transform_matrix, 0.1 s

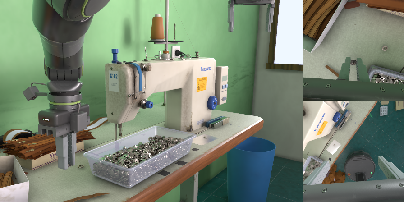R 597 55 353, 0 0 -100, 0 -100 0, 110. L 256 569 53, 0 2 -100, 89 -46 -1, 13. Camera -370 419 313, 98 -5 -20, -5 -100 1
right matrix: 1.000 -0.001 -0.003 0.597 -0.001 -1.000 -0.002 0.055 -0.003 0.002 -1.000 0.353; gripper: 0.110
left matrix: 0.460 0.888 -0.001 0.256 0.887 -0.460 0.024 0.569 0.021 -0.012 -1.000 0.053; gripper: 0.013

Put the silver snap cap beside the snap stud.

right matrix: 1.000 -0.001 -0.001 0.597 -0.001 -1.000 -0.001 0.055 -0.001 0.001 -1.000 0.353
left matrix: 0.499 0.867 0.000 0.256 0.866 -0.499 0.032 0.538 0.028 -0.016 -0.999 0.084; gripper: 0.007
